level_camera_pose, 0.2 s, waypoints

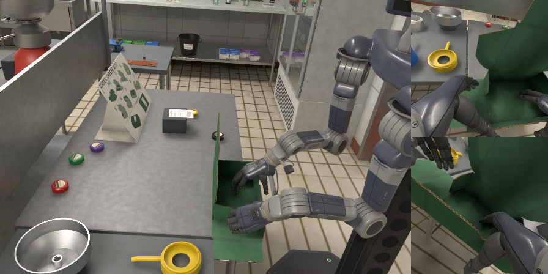R 215 823 959, -1 100 -1, -100 -1 -7, 96, tips 15 -12 123, 21 106 124, 4 106 126, -13 107 122, -28 103 103. L 177 755 779, 14 72 68, 94 -31 14, 96, tips 15 12 123, 22 -106 124, 4 -106 125, -12 -107 122, -28 -104 102. Base. Camera 840, 3 53 85, 100 -6 0
R554706490499600499400499493096t500500500i500500500m500500500r500500500l500500500 L544689445514572568594469514096t500500500i500500500m500500500r500500500l500500500 B500500500

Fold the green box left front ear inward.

R555709490505600500400505492096t500499501m503500503l500502500 L550689436508573568598482508095t501499500m499501500 B500501500
